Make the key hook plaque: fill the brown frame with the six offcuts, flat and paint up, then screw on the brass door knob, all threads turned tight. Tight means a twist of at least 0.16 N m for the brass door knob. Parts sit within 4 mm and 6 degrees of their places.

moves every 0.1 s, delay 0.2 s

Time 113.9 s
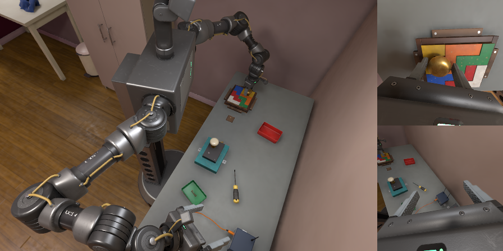C556 R523669280579552531553467422110e410649285 L609783512500600500456500410059e571675543

L500501500500443500500e497505502
L500500500500443500500
L500500500500443500500
L500500500500443500500
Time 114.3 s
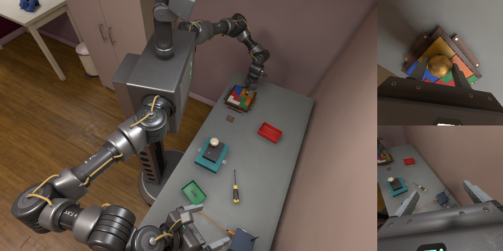C556 R523669280579552531553467422110e410649285 L609783512500600500527500404059e570678543

L499500500500443500500
L500500500500443500500
L500500500500443500500e497505501
L500500500500443500500
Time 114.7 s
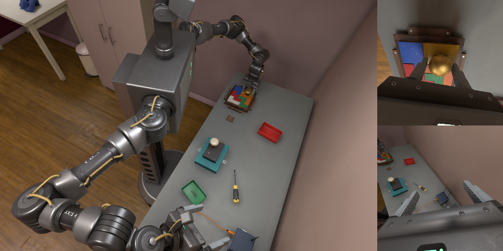C556 R523668280579552531553467422110e410649285 L609783512500600500590500456059e568682544

L500500500500443500500
L499500500500443500500
L500500500500443500500
L500500500500443500500
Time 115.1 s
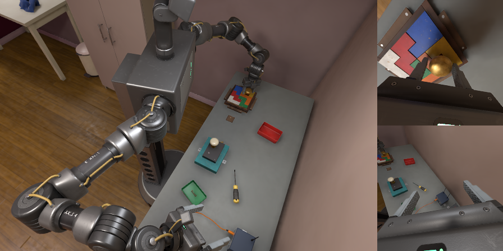C556 R523669280579552531553467422110e410649285 L609783512500600500593500536059e566685545

L500500500500443500500e499504499
L500500500500443500500
L500500500500443500500
L500500500500443500500
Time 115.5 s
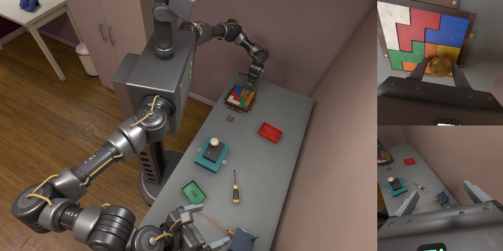C556 R523668280579552531553467422110e410649285 L609783512500600500535500594059e565687545

L500500500500443500500
L500500500500447500500
L500500500500463500500
L500500500500484500489
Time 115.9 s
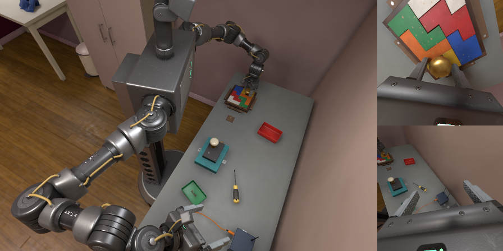C556 R523668280579552531553467422110e410649285 L609783512500600500456500590059e564690544

L500500500500516500500e502495501
L500500500500542500500
L500500500500555500500
L500500500500557500500
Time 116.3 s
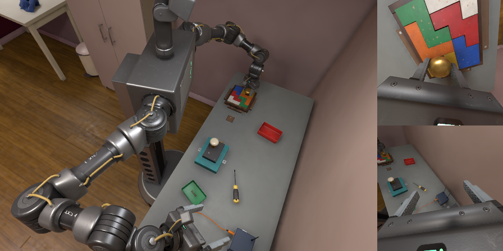C556 R523669280579552531553467422110e410649285 L609783512500600500479500598051e564689545

L500500499500557500496
L500500499500557500500
L500500499500558501500e505491499
L500500499500558501500
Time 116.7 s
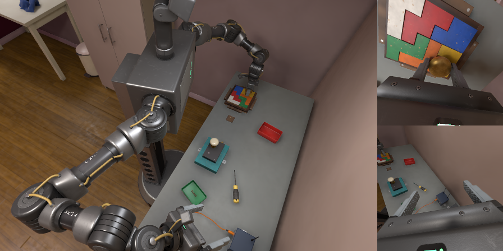C556 R523668280579552531553467422110e410649285 L609783512500600500549500587051e565687545

L500500499500557500500
L500500499500557500500
L500500500500557501500
L500500499500557501500e505491498
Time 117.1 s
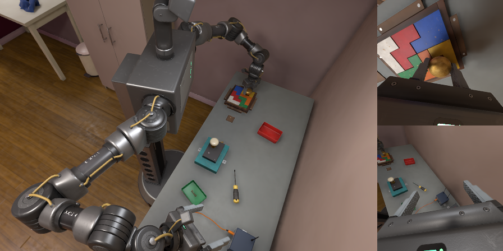C556 R523668280579552531553467422110e410649285 L609783512500600500598500521051e567684545

L499500499500557500500
L499500500500555500500
L500500500500492500500
L500500500
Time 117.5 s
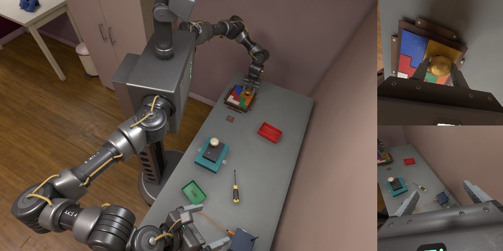C556 R523669280579552531553467422110e410649285 L609783512501600500583499445050e568681544

hold
hold
hold
L500500501500512500500
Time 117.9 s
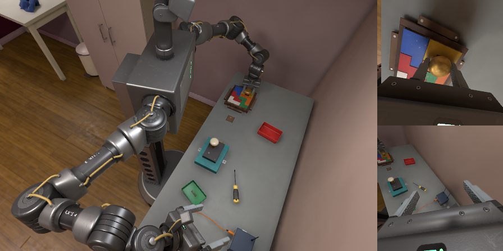C556 R523668280579552531553467422110e410649285 L609783512501600500595499469050e568682544

L500500501500524500500
L500500501500526500500
L500500500500521500500
L500500500500515500500
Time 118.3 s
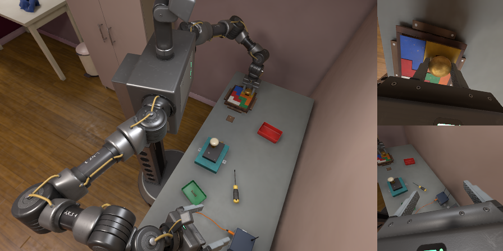C556 R523669280579552531553467422110e410649285 L609783512501600500585499447050e568682544

L500500500500511500500
L500500500500509500500
hold
hold
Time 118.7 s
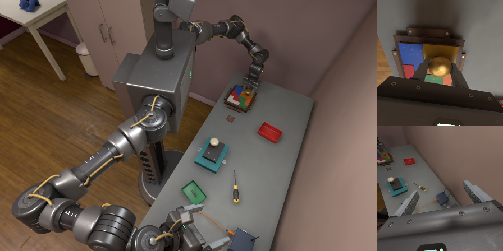C556 R523668280579552531553467422110e410649285 L609783512501600500577499436051e568681544

hold
hold
hold
L499501499
hold
hold
L500500500500500500500
hold
hold
hold
L500500500500500500515
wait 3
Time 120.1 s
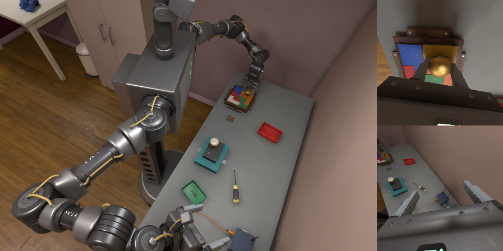C556 R523668280579552531553467422110e410649285 L609783512501600500577499436062e568681544

L500497500500501500500
L499490500500503500500
L499481500501504499500
L501472500501506497500
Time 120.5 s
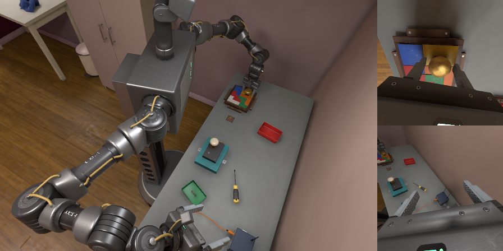C556 R523669280579552531553467422110e410649285 L609781512501600500575499434065e568680545

L502469500502509495500
L502472500503512493500
L502478500504513491500
L502481501504514491500
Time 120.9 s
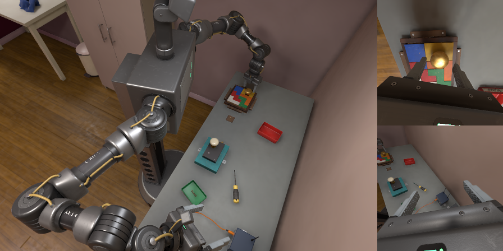C556 R523669280579552531553467422110e410649285 L609771512506600502568497427065e566674549

L503482501504514491500
L503482501505514491500
L502483501506513492500
L502484501506512493500
